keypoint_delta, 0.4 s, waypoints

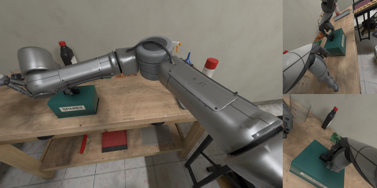R -336 359 418, 0 100 3, -17 -3 99, 10, tips 16 36 134, 25 62 135, 7 62 135, -11 47 60. L -532 339 331, 0 100 1, -73 1 -68, 104, tips 9 10 133, 25 -112 135, 6 -113 135, -11 -113 131. Base. Head -8 42. Camera 642, 0 67 74, 100 0 0

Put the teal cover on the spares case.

R500506501499500507502501487t502522492i498489496m500488494r500500500 L500500500t500500500m500500500 B500500500
